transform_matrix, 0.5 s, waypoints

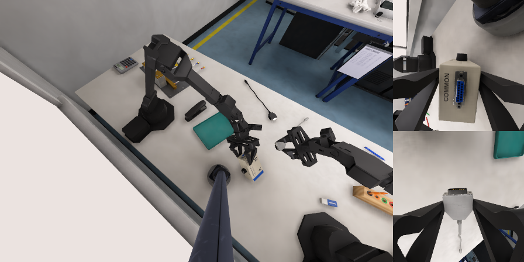R 267 -137 101, 21 37 -91, 32 85 42, 39. L 114 -50 84, -40 -70 -59, 10 60 -79, 49. Camera -113 38 646, 33 26 -91, 62 -78 0
right matrix: -0.923 0.324 0.206 0.267 0.380 0.847 0.371 -0.137 -0.054 0.421 -0.905 0.101; gripper: 0.039
left matrix: -0.910 0.100 -0.403 0.114 0.378 0.602 -0.703 -0.050 0.173 -0.792 -0.586 0.084; gripper: 0.049

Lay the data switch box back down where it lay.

right matrix: -0.924 0.324 0.206 0.267 0.380 0.847 0.371 -0.136 -0.054 0.421 -0.906 0.101; gripper: 0.035
left matrix: -0.910 0.100 -0.402 0.114 0.377 0.600 -0.705 -0.053 0.170 -0.794 -0.584 0.082; gripper: 0.066
